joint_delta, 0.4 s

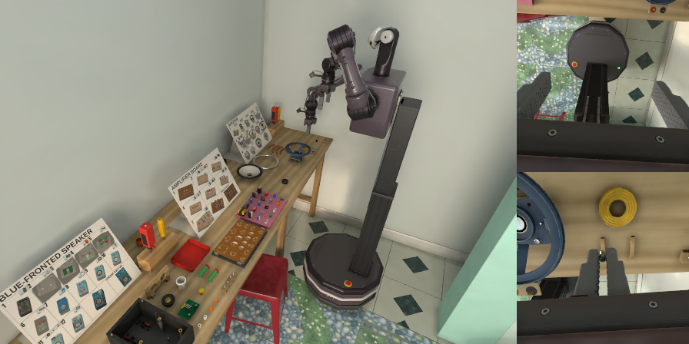R joints 76 54 -106 84 -62 -6 -65, 477 -333 953, 0 0 -100, 8 -100 0, 8. L joints 156 10 -114 122 -41 49 -150, 308 -21 1310, 0 0 -100, 0 -100 0, 110. Torso joints 926. Base. Camera -138 1579 1964, 38 -73 -57, -88 -48 3

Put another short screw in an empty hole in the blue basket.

R449353559411473468779492 L500499501499500500501500 B500500500
